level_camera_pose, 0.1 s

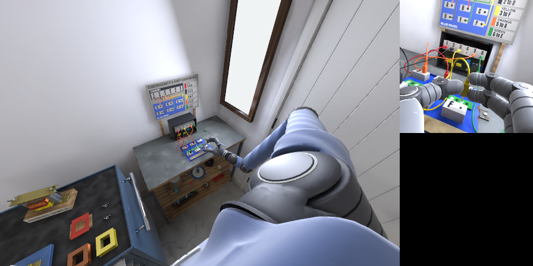R 46 767 760, -71 3 70, 69 -19 70, 5, tips 0 -16 158, 15 12 159, -15 12 160. Base. Head -41 41. Camera 1643, 0 66 75, 100 0 0
R511692440429503570569481570005t500500500i500500500m500500500 B500500500 E500500

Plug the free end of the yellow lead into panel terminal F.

R512692440429503570569481570001t500502500i500499499m500498499
